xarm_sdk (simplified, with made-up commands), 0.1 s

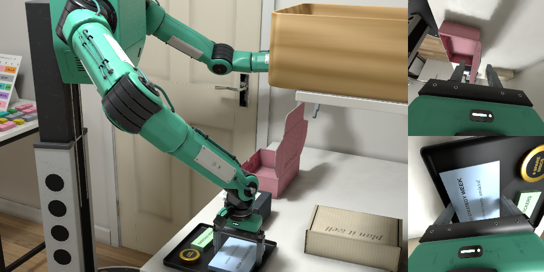R 507 -395 16, 0 1 -100, -95 30 0, 105. L 717 248 217, -20 -53 -82, 94 -33 -1, 50. Base. Camera 546 -1505 749, -11 93 -34, 99 12 1
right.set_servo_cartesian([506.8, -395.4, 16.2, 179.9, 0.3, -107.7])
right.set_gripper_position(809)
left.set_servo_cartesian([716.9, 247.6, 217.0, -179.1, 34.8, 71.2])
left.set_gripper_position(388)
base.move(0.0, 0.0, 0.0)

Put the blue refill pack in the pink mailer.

right.set_servo_cartesian([507.0, -395.3, 23.6, 179.8, 0.3, -107.7])
right.set_gripper_position(765)
left.set_servo_cartesian([717.1, 247.5, 216.9, -179.1, 34.7, 71.2])
